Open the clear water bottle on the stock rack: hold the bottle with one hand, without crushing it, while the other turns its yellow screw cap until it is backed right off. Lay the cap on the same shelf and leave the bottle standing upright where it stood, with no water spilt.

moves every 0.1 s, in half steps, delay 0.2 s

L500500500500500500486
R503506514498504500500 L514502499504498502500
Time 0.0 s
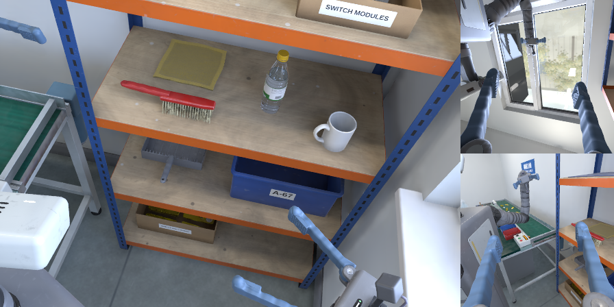C553 R531640313423507563562493578124e567718275 L426625381586507449551474582124e364703403

R506514536494510500500 L534508496508496508473
R512526567486520501500 L566516492519494513500
R518538597482530499500e497510488 L596524490527490520480
R523546619478536499500e496510492 L619532487533486524500
R525552629478538497500e494508498 L629536485536482526487e506414530
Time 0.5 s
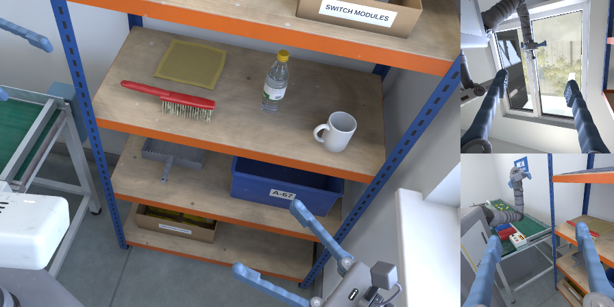C553 R533643319427510567567496574124e566718274 L433627380586514451551471581092e363701404

R526554633480538497500e494506504 L631540484536482526500e524410535
R526554633482538495500e493506510 L631542484536480526487e544408538
R526554633484536495500e491504517 L631546486536480526500e564406538
R528554633486536495500e489504525 L631548486538480526500e584406537
R528554633488534495500e486504531 L629550487538482526500e600406532
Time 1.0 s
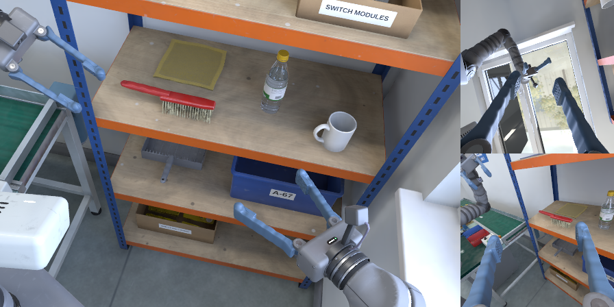C553 R537653346446522581584504554124e566720274 L460635377585542468548461578056e366683410

R528552631492532494500e482504537 L630550489538482526500e612406526
R528552631494528494500e478506541 L630550491538482526500e619406517
R528552631494526494500e475506546 L628552495538484526500e625406507
R528554631496524494500e471508550 L628554499538486528500e628408495
R526554631498522494500e476502543 L626556505540488528500e627412485
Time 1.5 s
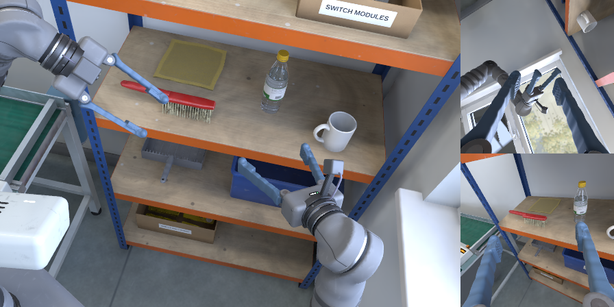C553 R543664374466531589594505534124e563720281 L487645375577563493548450572056e386663417

R526554631500520494500e484498535 L616552505538490526500
R526554631502518496500e492492531 L603548508533494522500
R528554631502516496500 L573534508535508518500
R527556629504514498500 L542520506539530516500
R527554629506510498500e471496550 L516506501553556517500
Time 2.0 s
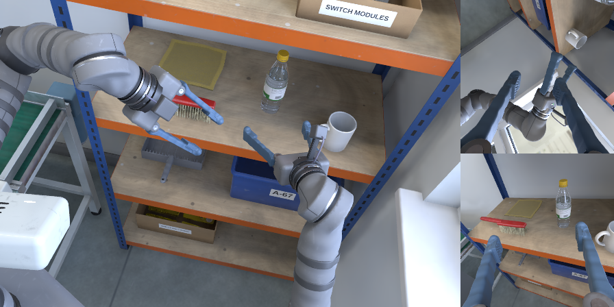C553 R549676401479534592598502521124e559720289 L511656375563576515554443562056e411646414

R525554629508508498500e467496552 L504500500565580520500
R527554629510506499500 L500500500575594524500
R525554629512504499500 L500500500580600525500
R525552621512502501500 L498500500577596524500
R522548609510500501500 L500500500569588522500
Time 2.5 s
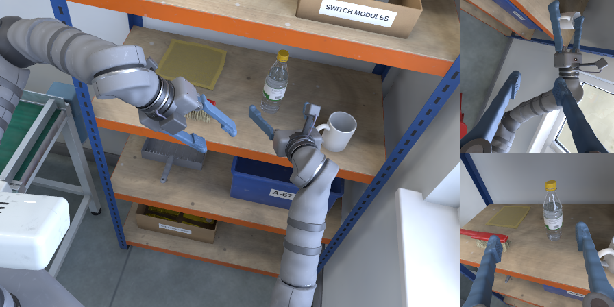C553 R554687427485530594599500516124e553719300 L515658376561577519578438502056e414638411

R519538587510500501500 L500500500551564517500
R514528565508500502500 L500500500529538510500
R510518541
hold
hold
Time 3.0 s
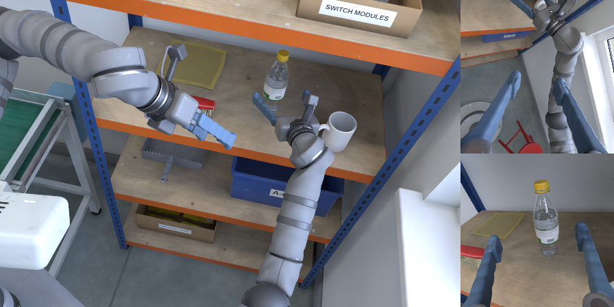C553 R558696447484523596599500517124e545715311 L514658376561577520570459442056e410632410

hold
R500500500500500500500
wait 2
R501510514500504500492
R502524530500508500485
R501542556500512500500
R500550576500516500482
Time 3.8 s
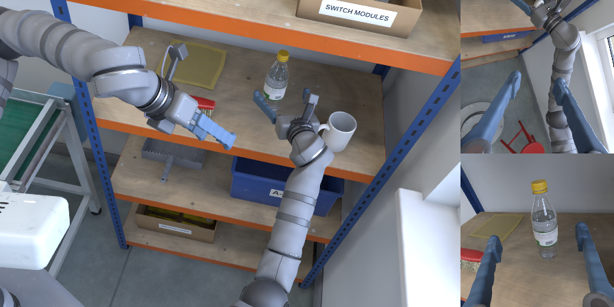C553 R559696449484523596599500516124e544714313 L514658376561577519570459442056e410632410

R501552588500518500500
R499544590500518500493
R501534580500514500500
R500522570500510500492
R501512552
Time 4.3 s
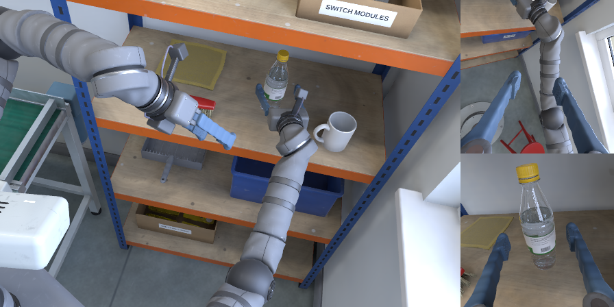C553 R559706464494523597600500506094e536708323 L514658376561577519570459442056e410632410

R498506538
R499502522
hold
hold
R500500500500502500462
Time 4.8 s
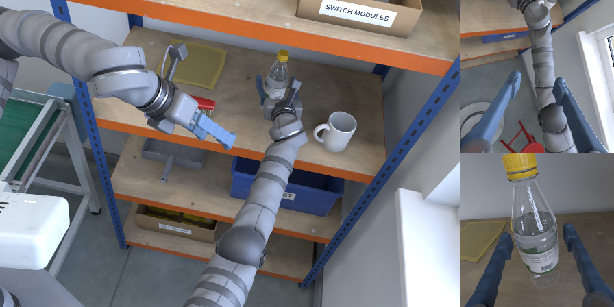C553 R559709475498522597600500502086e530692333 L514658376561577519570459442056e410632410

hold
hold
hold
hold
hold
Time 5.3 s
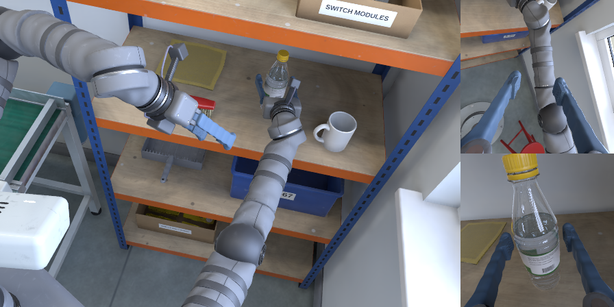C553 R559709475499522597600500501077e529692334 L514658376561577519570459442056e410632410

hold
hold
hold
R500502500500500500495
hold
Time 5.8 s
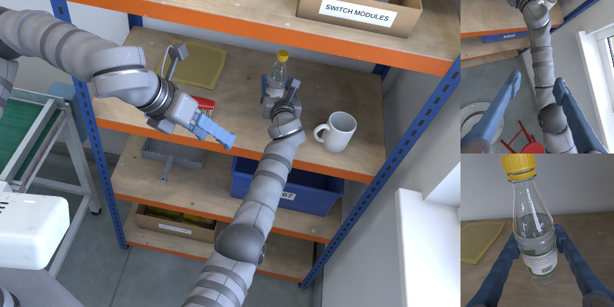C553 R559709475499522597600500501052e529692334 L514658376561577519570459442056e410632410

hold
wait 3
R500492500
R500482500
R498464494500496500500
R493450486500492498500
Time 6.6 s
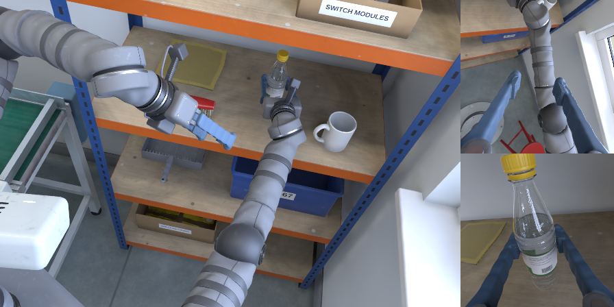C553 R559709475499522597600500501052e529692334 L514658376561577519570459442056e410632410

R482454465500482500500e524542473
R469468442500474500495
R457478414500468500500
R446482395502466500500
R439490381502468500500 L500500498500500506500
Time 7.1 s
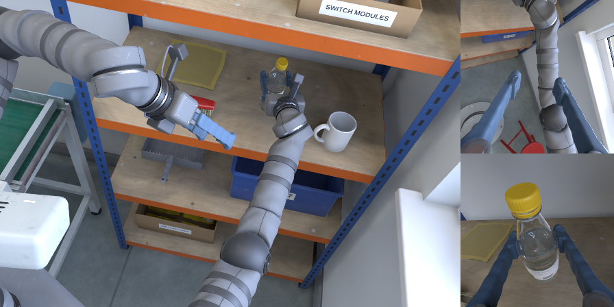C553 R557702471491523597600500509055e533698330 L514658376561577519570459442056e410632410

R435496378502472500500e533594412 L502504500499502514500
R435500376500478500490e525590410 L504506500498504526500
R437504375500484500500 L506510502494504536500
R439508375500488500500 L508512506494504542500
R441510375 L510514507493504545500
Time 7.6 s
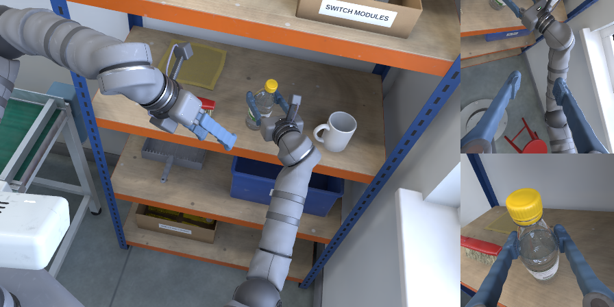C553 R545700447473523593596500528056e541718312 L515658376556581518572463441056e412630409

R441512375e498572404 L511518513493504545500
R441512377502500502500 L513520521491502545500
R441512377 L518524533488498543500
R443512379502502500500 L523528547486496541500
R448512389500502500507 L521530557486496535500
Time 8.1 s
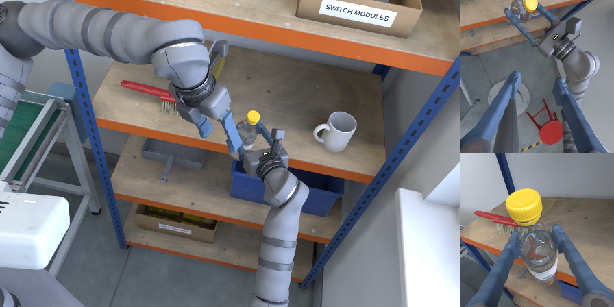C553 R532703421469523592595500532050e542734292 L517661378529595512579484440056e424622401

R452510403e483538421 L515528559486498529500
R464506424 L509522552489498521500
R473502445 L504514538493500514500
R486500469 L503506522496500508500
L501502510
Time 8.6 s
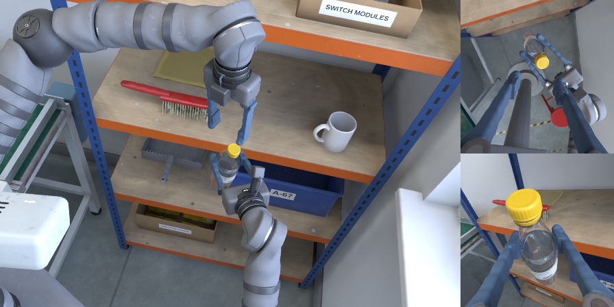C553 R522706399471523593595500530050e539744274 L521667389504600501582498443056e437621394

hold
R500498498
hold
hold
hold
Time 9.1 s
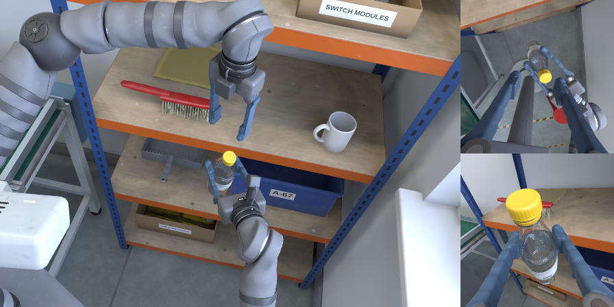C553 R520706395470523593595500531051e538745271 L521668391500600500582500443056e439621393

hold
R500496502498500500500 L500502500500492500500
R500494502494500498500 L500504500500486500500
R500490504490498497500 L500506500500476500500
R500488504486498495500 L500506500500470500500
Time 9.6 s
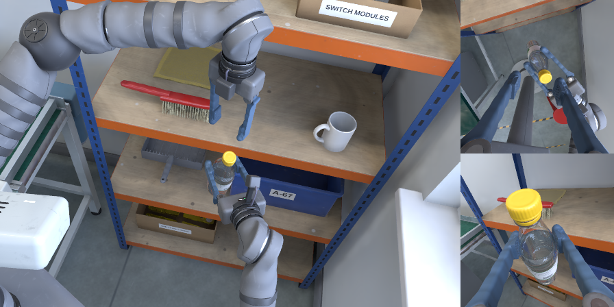C553 R520706395470523593595500530051e539745271 L521668391500600500582500443056e439621393

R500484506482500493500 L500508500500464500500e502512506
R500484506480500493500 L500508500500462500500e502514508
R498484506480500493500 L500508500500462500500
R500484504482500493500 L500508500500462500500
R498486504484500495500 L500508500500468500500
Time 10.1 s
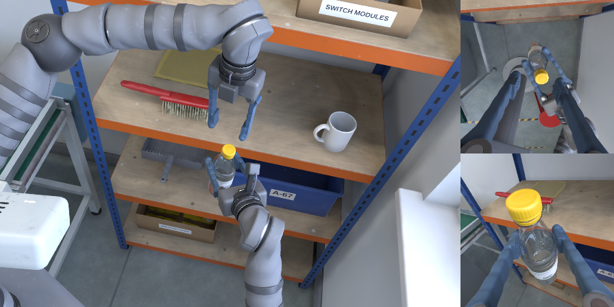C553 R520704396471534589595500531051e546738277 L521669391500600500593500462056e440623394

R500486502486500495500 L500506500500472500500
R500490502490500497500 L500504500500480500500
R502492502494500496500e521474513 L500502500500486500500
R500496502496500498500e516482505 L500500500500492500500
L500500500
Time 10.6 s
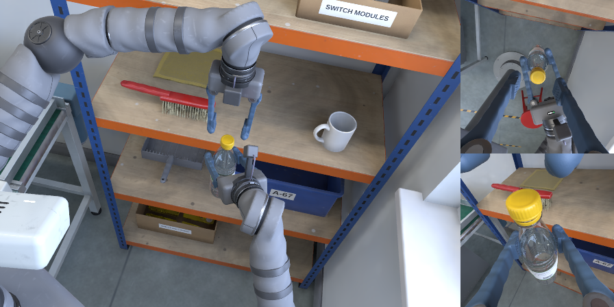C553 R520701397472545585595500531051e553730284 L521671392500600500599500484056e440624395

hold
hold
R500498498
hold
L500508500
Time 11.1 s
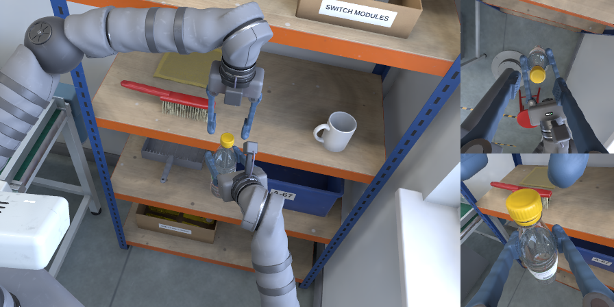C553 R520701397473547584595500531051e555727284 L521671392500600500599500488056e440624395

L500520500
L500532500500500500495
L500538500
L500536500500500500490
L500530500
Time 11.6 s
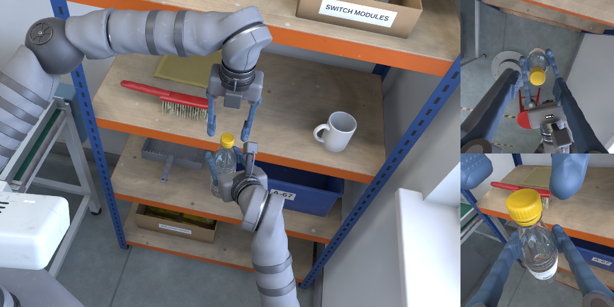C553 R520701397473547584595500531051e555728284 L521674392500600500599500488056e440626396

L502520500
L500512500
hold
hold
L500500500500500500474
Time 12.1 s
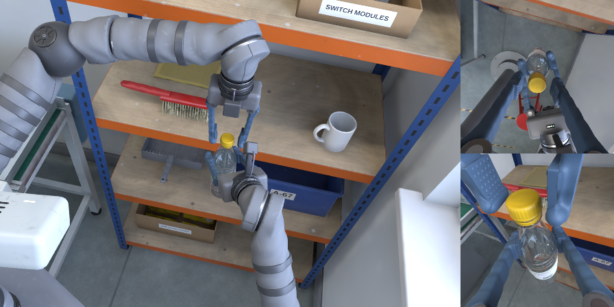C553 R520701397473547584595500531051e555728284 L521679392500600500599500488046e439629398

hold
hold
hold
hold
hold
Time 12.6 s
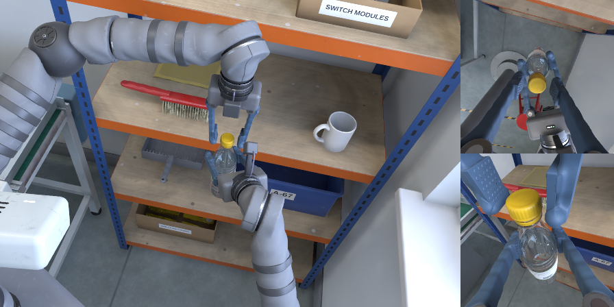C553 R520701397473547584595500531051e555728284 L521680392500600500599500488037e439629398

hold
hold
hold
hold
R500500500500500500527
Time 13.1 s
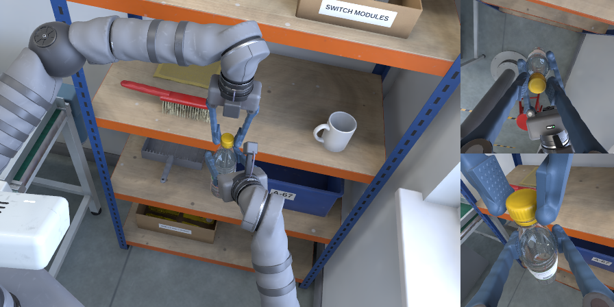C553 R520701397473547584595500531051e555728284 L521680392500600500599500488029e439629398

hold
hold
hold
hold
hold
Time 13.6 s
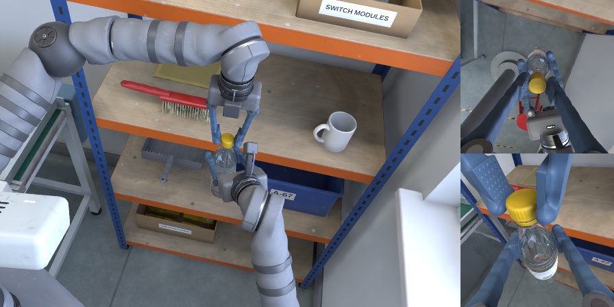C553 R520701397473547584595500531051e555728284 L521680392500600500599500488029e439629398

hold
L500496500
R500504500502500502500
R500508498508500504500
R500514496516500505500
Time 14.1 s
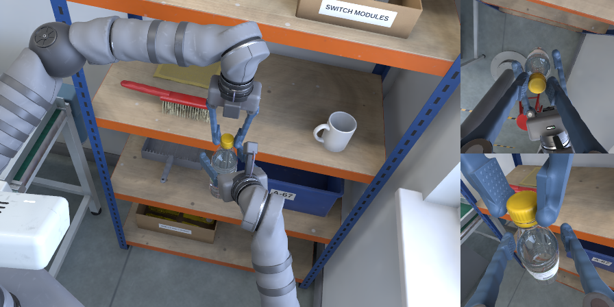C553 R520701397473547584595500531078e555728284 L521680392500600500599500488030e439629398

R500520494525500509500
R502522492529500508500
R502522492529500510500
R504518492524502507500
R502514494518502507500
